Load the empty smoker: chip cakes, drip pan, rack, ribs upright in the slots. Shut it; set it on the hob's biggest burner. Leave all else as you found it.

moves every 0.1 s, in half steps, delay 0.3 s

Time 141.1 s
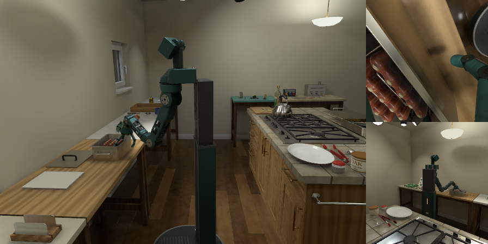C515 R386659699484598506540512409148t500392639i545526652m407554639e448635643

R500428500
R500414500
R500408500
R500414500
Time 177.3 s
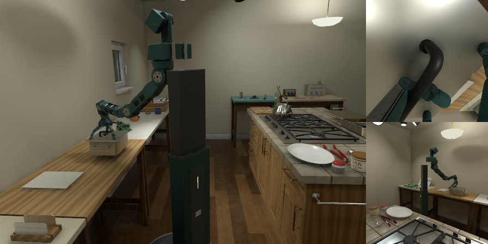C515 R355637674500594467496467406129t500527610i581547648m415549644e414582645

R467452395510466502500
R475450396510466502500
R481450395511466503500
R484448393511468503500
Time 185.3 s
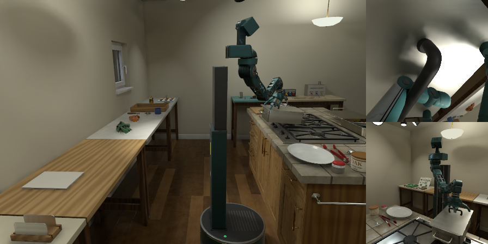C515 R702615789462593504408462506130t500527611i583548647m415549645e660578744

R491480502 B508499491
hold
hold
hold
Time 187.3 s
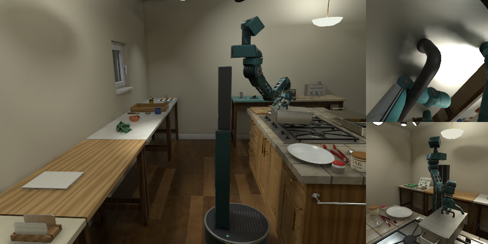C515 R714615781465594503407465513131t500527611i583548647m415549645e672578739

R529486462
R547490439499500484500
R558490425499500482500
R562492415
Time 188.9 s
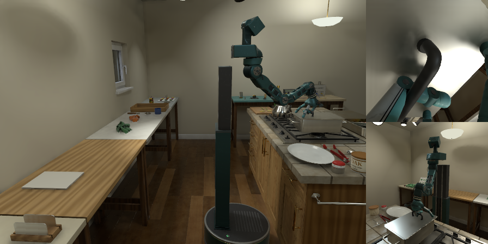C515 R745621730471596503405471512131t500527611i583548647m415549645e684582712

hold
hold
R500480498
hold
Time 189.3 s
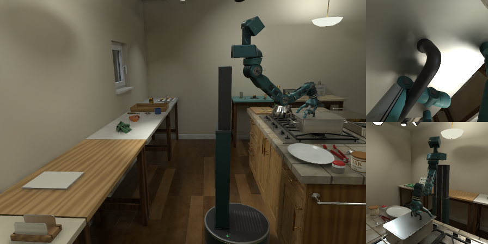C515 R745622729471596503405471512131t500527611i583548647m415549645e684582711

hold
hold
hold
R498478500
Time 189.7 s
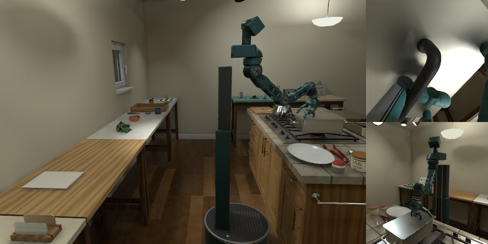C515 R745622729471596503405471512131t500527611i583548647m415549645e684582711

Re508510501
Re510518502
Re510518502
R500480500e510518502
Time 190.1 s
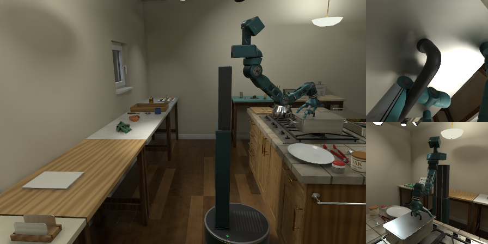C515 R745621729471596503405471512131t500527611i583548647m415549645e684582711

Re510518502
Re510518502
Re510518502
Re510518502
Re510518502
Re510518502
Re510518502
Re510518502
Re510518502
Re510518502
Re510518502
Re510518502
Re510518502
Re510518502
R494482499
hold
R496482499498500486500
R500482500
R502492500
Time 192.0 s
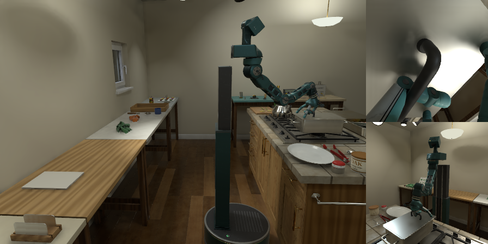C515 R745621729471596503405471512131t500527611i583548647m415549645e684582711

R504506501
R502510502
R500506502
R502496500498498486500
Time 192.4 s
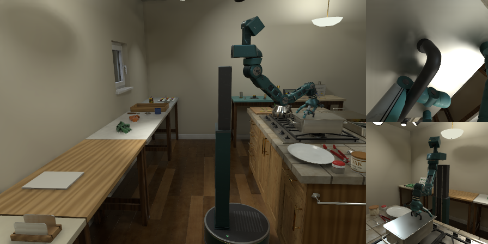C515 R745622729471596503405471512131t500527611i583548647m415549645e684582711

R500492498500498490500
R500488498501498494500
R502490498500498498500
R502490498502498498500
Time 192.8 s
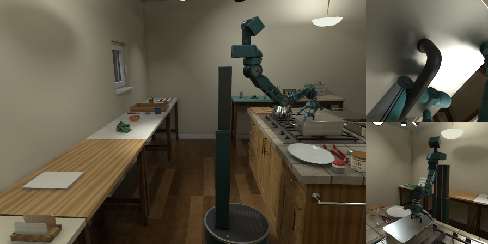C515 R745627729471596503405471512131t500527611i583548647m415549645e683583711

R502490498502498500500
R502492498502498502500
R506492499502498502500
R514492498502498502500
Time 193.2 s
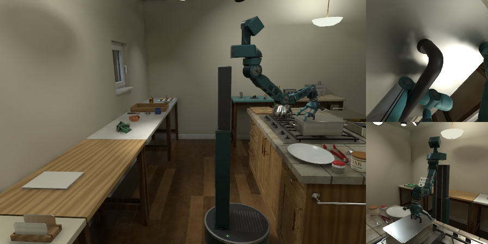C515 R746627729468595503406467511130t500528608i583548647m417548646e685581711

R521492498502500502500t500503495i496498502
R523492498500500502500t500501496i496497502m502499501
R521492498500500502500i496497502
R513498498
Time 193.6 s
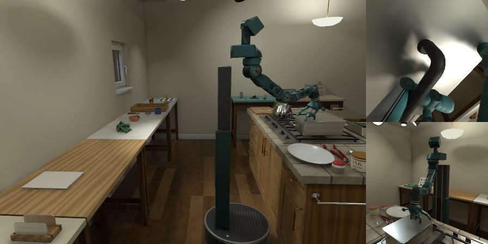C515 R747627729463593504408463509127t500530605i581547649m420546648e689576711

R505500497i499499501
Ri496498502
hold
Rt500497510i506504496m494503496
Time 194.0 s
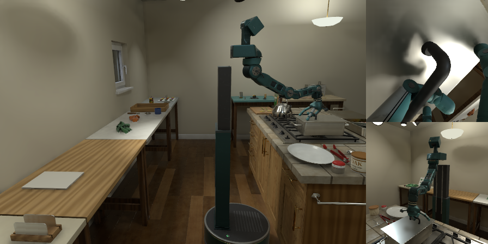C515 R751627729460592504409460509124t500530604i577545650m421545648e694569711

Rt500486527i516509489m485508490
Rt500485527i517510489m484509489
R498504500502500513500t500481526i511506493m494504496
Rt500495508i500500499m502499502
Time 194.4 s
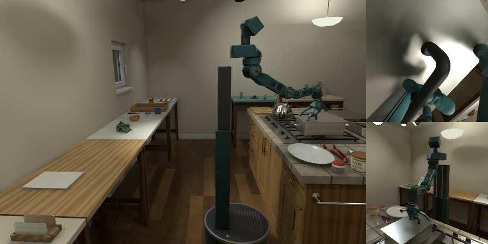C515 R751627729460592503409460509125t500530606i578545650m420546648e694569711

R498504500t500501499i495497503
Rt500508491m503498503
Rt500510487
Rt500503496
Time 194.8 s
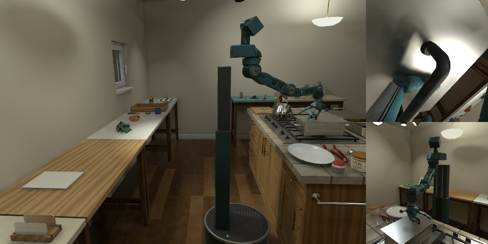C515 R751627729456590504411456509134t500514636i593554640m408553640e697564711

Rt500498502
Rt500496505
hold
hold
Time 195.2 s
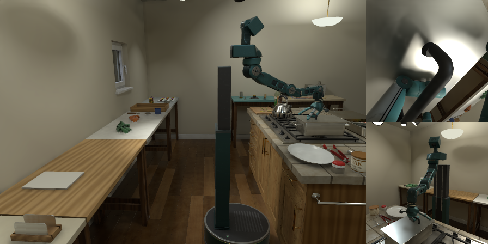C515 R750627729456590504411456509135t500523624i589551643m411551643e696565711

hold
hold
R500502502
hold
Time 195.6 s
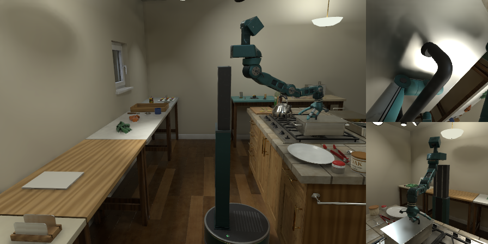C515 R750627729456590504411456509133t500519629i589551643m411551643e696565711

hold
hold
hold
Re500508498
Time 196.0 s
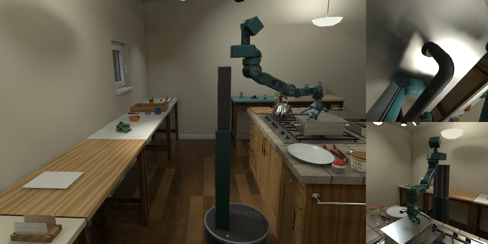C515 R750628729456590504411456509133t500519629i589551643m411551643e696564711

R500498500e500520498
Re500528498
Re500532500
Re502534500
Re502534500
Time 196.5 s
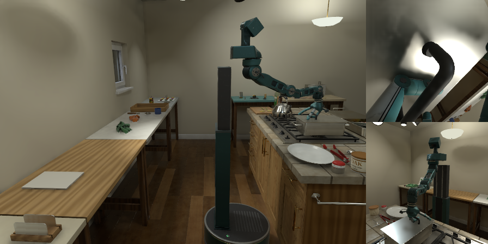C515 R750628729456590504411456509133t500519629i589551643m411551643e696566711

Re504532501
Re504528501
Re504526501
R500500500e504520501
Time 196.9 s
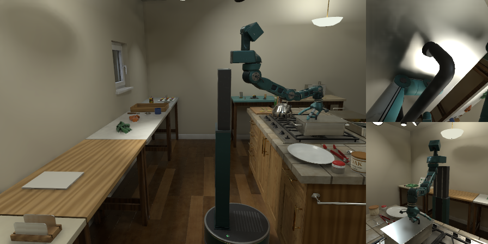C515 R750628729456590504411456509133t500519629i589551643m411551643e696573711

Re502514500
hold
hold
hold
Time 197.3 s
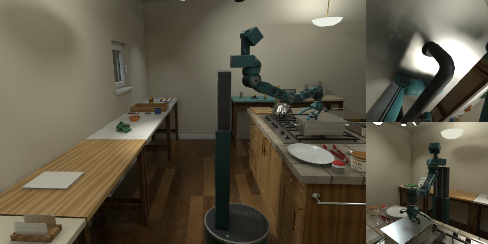C515 R750628729456590504411456509133t500519629i589551643m411551643e697579711

hold
R509500494500502498500
R520498489501504496500
R528498491501504496500
R534498494499502496500
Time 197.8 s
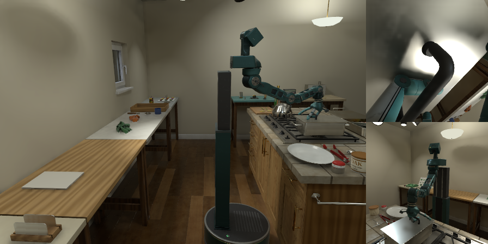C515 R750628729456590504411456509133t500519629i589551643m411551643e697580711

R535500496497500491500
R535498496498500486500
R535498496499500482500
R538496494498500479500
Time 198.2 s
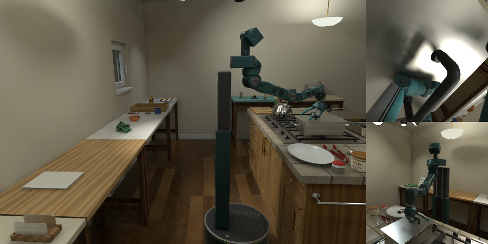C515 R756627727458591505410458511133t500519629i589551643m411551643e700574711

R538492494498500479500
R537488496497500481500
R529480497498500486500
R519474497500500490500
